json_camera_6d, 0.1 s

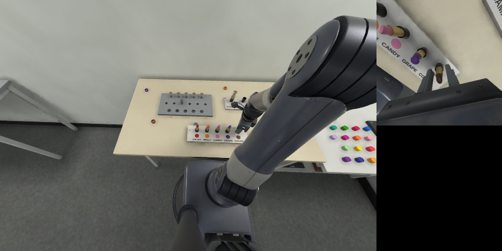R 281 19 693, 0 50 87, 48 -76 44, 32. Base. Camera 664, 0 -50 -87
{"arm": {"position": [0.281, 0.019, 0.693], "rotation": [-0.879, -0.413, 0.237, 0.477, -0.762, 0.438], "gripper": 0.032}, "base": [0.000, 0.000, 0.000]}

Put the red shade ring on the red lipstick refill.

{"arm": {"position": [0.282, 0.016, 0.687], "rotation": [-0.879, -0.414, 0.237, 0.477, -0.762, 0.438], "gripper": 0.032}, "base": [0.000, 0.000, 0.000]}
